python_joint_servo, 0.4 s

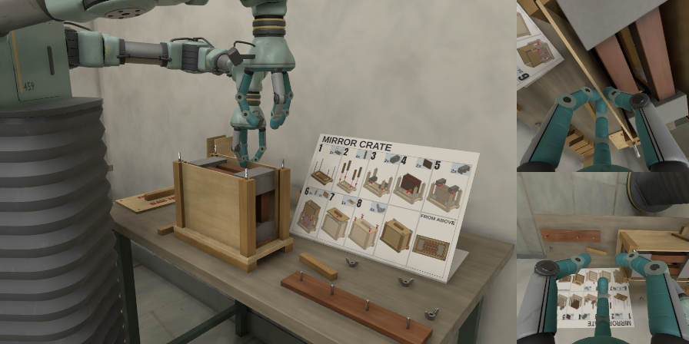R joints 101 17 -93 68 -119 115 83, 597 -93 1160, 0 0 -100, -34 94 0, 41, tips 0 -28 146, 25 14 146, -25 14 147. L joints 87 34 -95 89 -118 97 -105, 535 171 1012, -5 -7 -100, -65 -76 8, 1, tips 0 9 147, 7 -6 146, -5 -6 146. Torso joints 482. Base. Camera 603 -849 1261, -4 96 -26, 100 4 -1
right.servo_j([1.764, 0.289, -1.622, 1.186, -2.071, 2.005, 1.457])
right.gripper.move(0.041)
right.move_thumb(0.000, -0.028, 0.146)
right.move_index(0.025, 0.014, 0.146)
right.move_middle(-0.025, 0.014, 0.147)
left.servo_j([1.516, 0.594, -1.664, 1.561, -2.059, 1.700, -1.835])
left.gripper.move(0.001)
left.move_thumb(0.000, 0.009, 0.147)
left.move_index(0.007, -0.006, 0.146)
left.move_middle(-0.005, -0.006, 0.146)
torso.move(0.482)
base.move(0.000, 0.000, 0.000)

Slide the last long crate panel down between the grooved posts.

right.move_thumb(0.000, -0.029, 0.146)
left.servo_j([1.514, 0.595, -1.664, 1.562, -2.060, 1.698, -1.833])
left.gripper.move(0.004)
left.move_thumb(0.000, 0.012, 0.147)
left.move_index(0.009, -0.007, 0.146)
left.move_middle(-0.007, -0.007, 0.146)
